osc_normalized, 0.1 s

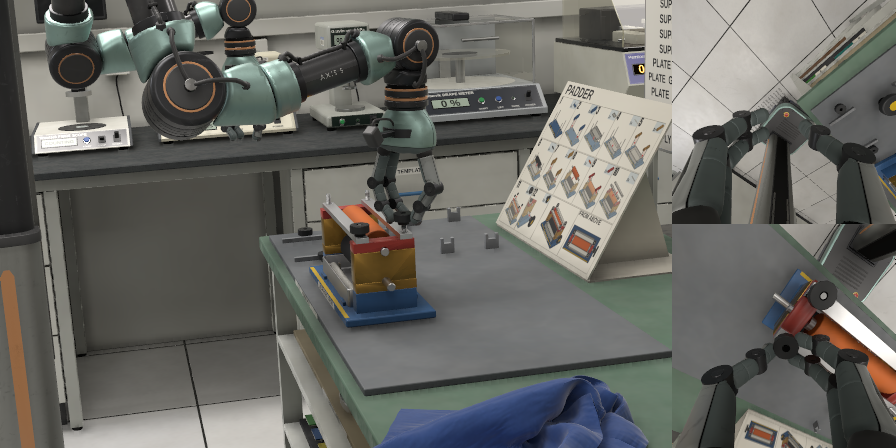R 422 -335 982, -3 2 -100, -50 87 3, 14, tips 0 -16 145, 12 19 147, -12 11 146. L 380 333 1017, 0 0 -100, 59 -81 0, 32, tips 0 25 146, 12 -24 147, -12 -24 147. Base. Camera -188 -1747 1332, 33 92 -23, 94 -35 -5

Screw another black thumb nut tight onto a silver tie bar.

[0.000, 0.000, -0.013, 0.000, 0.000, 0.000, 1.00, 0.000, 0.000, 0.000, 0.000, 0.000, 0.000, 0.000, 0.000, 0.000, 0.000, 0.000, 0.000, 0.000, 0.000, 0.000, 0.49, 0.000, 0.000, 0.000, 0.000, 0.000, 0.000, 0.000, 0.000, 0.000, 0.000, 0.000, 0.000]
